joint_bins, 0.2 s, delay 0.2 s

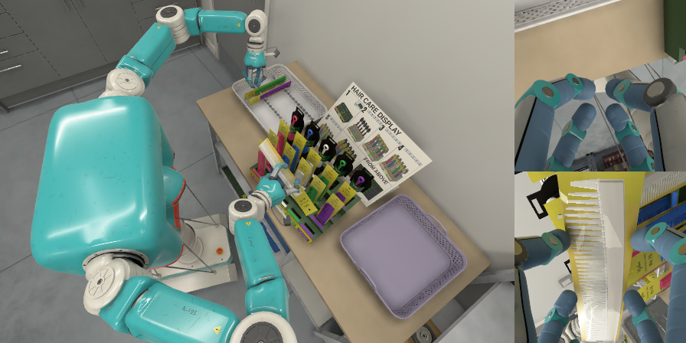R joints 109 58 -108 136 13 -48 -6, 455 -59 313, 71 56 -44, -71 60 -38, 61, tips 0 -38 123, 38 0 123, 0 37 123, -37 0 123. L joints 64 77 -53 86 -71 93 -13, 468 397 257, -7 -29 -95, 80 -59 12, 16, tips 0 15 123, 14 0 123, 0 -14 123, -15 0 123. Torso joints 508. Base. Camera 276 -353 981, 14 44 -89, 97 -23 4

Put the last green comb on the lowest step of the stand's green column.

130 97 100 126 99 82 81 94 128 128 128 128 128 128 128 128 128 128 128 128 119 126 121 108 112 115 117 32 128 128 128 128 128 128 128 128 128 128 128 128 128 128 128 128
